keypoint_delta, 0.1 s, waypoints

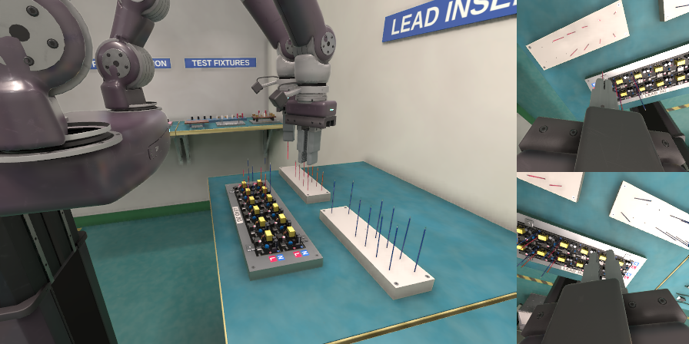R 106 163 525, -1 100 0, 71 1 -70, 12. L 82 149 678, 0 100 1, -32 1 -95, 0. Base. Camera 326, -1 35 94, 100 2 0

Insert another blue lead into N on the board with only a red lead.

R545518448502501498502500498 L467498439499501498499501498 B500500500
